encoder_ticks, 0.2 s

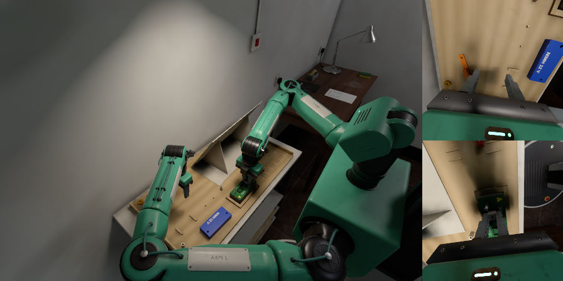R joints 101 26 -103 124 -87 77 9, 415 -41 78, 0 1 -100, -100 5 0, 17. L joints 101 44 -99 102 97 -87 -35, 587 211 126, 0 0 -100, -100 5 0, 57. Torso joints 520. Camera 137 567 882, 47 -59 -65, -79 -62 -1
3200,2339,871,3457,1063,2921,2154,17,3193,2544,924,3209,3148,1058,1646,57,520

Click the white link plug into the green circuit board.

3199,2334,868,3460,1055,2919,2175,0,3193,2544,925,3210,3148,1057,1646,57,520
